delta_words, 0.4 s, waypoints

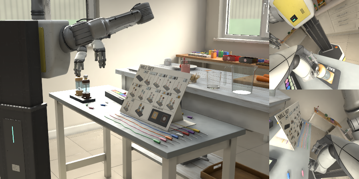R -195 267 1884, 0 100 0, 25 0 -97, 38, tips 14 23 134, 25 78 135, 7 78 135, -11 43 71. L -374 362 2140, 0 100 0, 4 0 100, 17, tips 16 -33 134, 27 -66 135, 6 -66 135, -11 -47 60. Base. Camera 529, 0 22 98, 100 0 0

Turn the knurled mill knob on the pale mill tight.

R right 0 tipaway 0 open 1t500499500i500500500r500501500 L left 1 down 1 near 1 tipaway 0 open 1t500501500i501500500m499500500r500500500 B500500500
